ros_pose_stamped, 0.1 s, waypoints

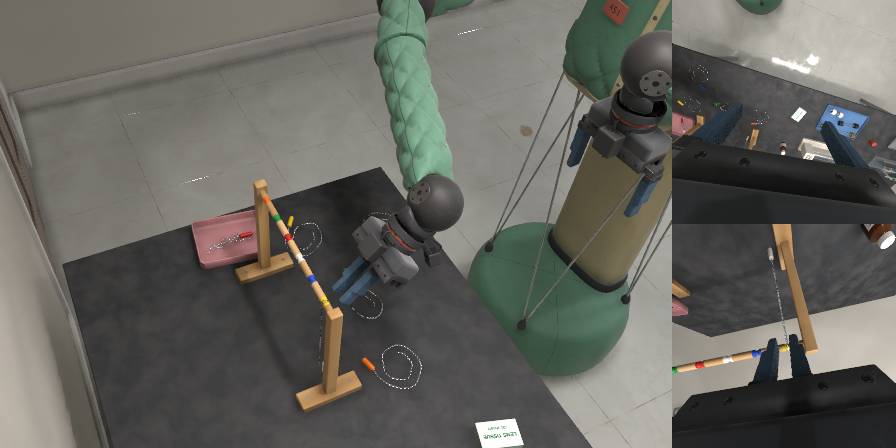R 1003 247 252, 71 -5 -71, 7 100 0, 16. L 639 376 449, 0 0 -100, 0 100 0, 110. Camera 1383 794 1145, -37 -57 -74, -86 50 4
right_pose: {position: {x: 1.0034, y: 0.2467, z: 0.2522}, orientation: {x: 0.035, y: 0.923, z: -0.012, w: 0.383}}
right_gripper: {position: 0.0160}
left_pose: {position: {x: 0.6386, y: 0.3759, z: 0.4486}, orientation: {x: 0.000, y: -1.000, z: 0.000, w: 0.001}}
left_gripper: {position: 0.1100}

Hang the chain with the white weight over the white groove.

right_pose: {position: {x: 1.0089, y: 0.2470, z: 0.2428}, orientation: {x: 0.034, y: 0.922, z: -0.012, w: 0.384}}
left_pose: {position: {x: 0.6382, y: 0.3757, z: 0.4491}, orientation: {x: 0.000, y: -1.000, z: 0.000, w: 0.001}}
